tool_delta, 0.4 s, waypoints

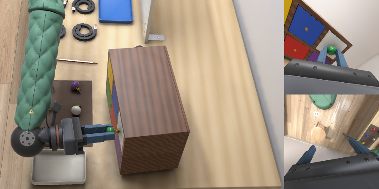R -582 822 759, 0 100 0, 79 0 61, 110. L 22 1056 663, 98 0 18, 16 -44 -89, 28. Camera 1222, 8 80 60, 99 -10 0

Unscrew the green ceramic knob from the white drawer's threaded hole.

R500500500 L499500501500500388498
